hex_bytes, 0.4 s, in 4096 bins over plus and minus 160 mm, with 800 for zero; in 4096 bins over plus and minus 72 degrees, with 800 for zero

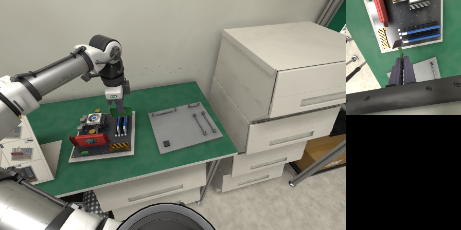R -192 418 430, -5 100 1, -17 -1 99, 4. Base. Camera 596, 0 72 69, 100 0 0

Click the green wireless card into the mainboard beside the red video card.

CF75FF8CE8077CA821FFF800800800
